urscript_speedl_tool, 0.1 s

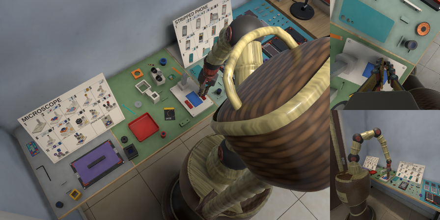R 250 1241 753, -1 100 -1, 91 0 -41, 6. Base. Camera 2092, 3 89 46, 100 -3 0

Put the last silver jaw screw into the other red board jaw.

speedl(in_tool([-0.005, 0.012, 0.010, 0.03, -0.05, 2.23]), a=5)
rq_move(255)
set_base([0.000, 0.000, 0.00])
